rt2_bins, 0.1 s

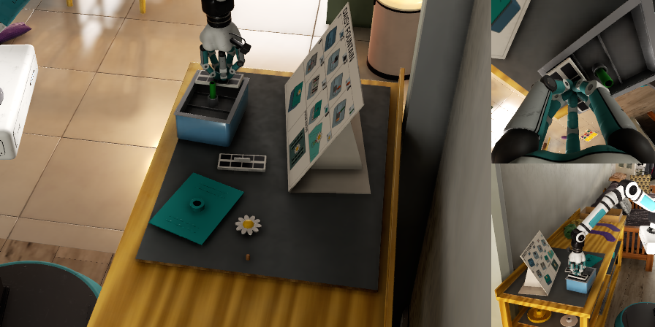R 600 314 125, 5 -2 -100, -96 28 -5, 11, tips 0 -13 146, 8 -3 146, 9 11 146, -8 10 145, -8 -3 147. Base. Camera 587 -1390 1338, 3 75 -67, 100 -4 0

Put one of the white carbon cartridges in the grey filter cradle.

0 128 128 126 128 128 128 255 128 128 128 128 128 128 128 128 128 128 128 128 128 128 128 128 128 128
